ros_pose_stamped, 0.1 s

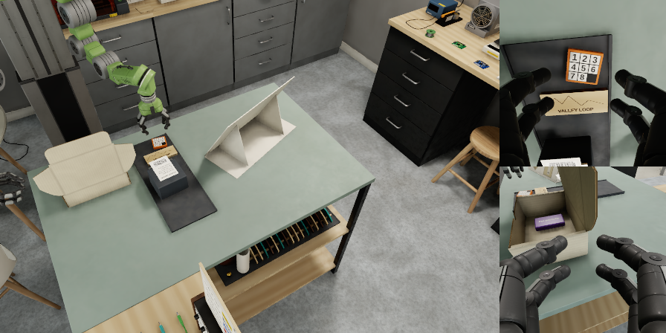R 596 -236 995, 30 89 -34, 95 -31 1, 30, tips 19 -23 147, 18 23 147, -18 23 147, -18 -23 146. L 493 309 968, 0 0 -100, 10 100 0, 67, tips 19 42 147, 18 -42 147, -18 -42 147, -18 41 146. Base. Camera 1736 39 2075, -57 34 -75, 50 86 1
right_pose: {position: {x: 0.5960, y: -0.2358, z: 0.9949}, orientation: {x: -0.663, y: -0.481, z: -0.466, w: 0.333}}
right_gripper: {position: 0.0301}
right_thumb: {thumb_x: 0.0185, thumb_y: -0.0233, thumb_z: 0.1469}
right_index: {index_x: 0.0184, index_y: 0.0227, index_z: 0.1466}
right_middle: {middle_x: -0.0184, middle_y: 0.0228, middle_z: 0.1466}
right_ring: {ring_x: -0.0184, ring_y: -0.0227, ring_z: 0.1465}
left_pose: {position: {x: 0.4929, y: 0.3090, z: 0.9683}, orientation: {x: 0.049, y: 0.999, z: -0.001, w: 0.001}}
left_gripper: {position: 0.0672}
left_thumb: {thumb_x: 0.0186, thumb_y: 0.0416, thumb_z: 0.1467}
left_index: {index_x: 0.0184, index_y: -0.0416, index_z: 0.1470}
left_middle: {middle_x: -0.0184, middle_y: -0.0415, middle_z: 0.1468}
left_ring: {ring_x: -0.0184, ring_y: 0.0410, ring_z: 0.1465}
base: {forward: 0.0000, left: 0.0000, turn_left: 0.000}

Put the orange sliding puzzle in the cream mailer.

right_pose: {position: {x: 0.5961, y: -0.2358, z: 0.9951}, orientation: {x: -0.664, y: -0.481, z: -0.466, w: 0.333}}
right_gripper: {position: 0.0302}
right_thumb: {thumb_x: 0.0185, thumb_y: -0.0234, thumb_z: 0.1469}
right_index: {index_x: 0.0184, index_y: 0.0225, index_z: 0.1465}
right_middle: {middle_x: -0.0184, middle_y: 0.0229, middle_z: 0.1466}
right_ring: {ring_x: -0.0184, ring_y: -0.0227, ring_z: 0.1464}
left_pose: {position: {x: 0.4934, y: 0.3089, z: 0.9620}, orientation: {x: 0.057, y: 0.998, z: -0.001, w: 0.000}}
left_gripper: {position: 0.0677}
left_thumb: {thumb_x: 0.0185, thumb_y: 0.0417, thumb_z: 0.1467}
left_index: {index_x: 0.0184, index_y: -0.0420, index_z: 0.1470}
left_middle: {middle_x: -0.0184, middle_y: -0.0419, middle_z: 0.1468}
left_ring: {ring_x: -0.0184, ring_y: 0.0413, ring_z: 0.1465}
base: {forward: -0.0001, left: 0.0002, turn_left: 0.000}
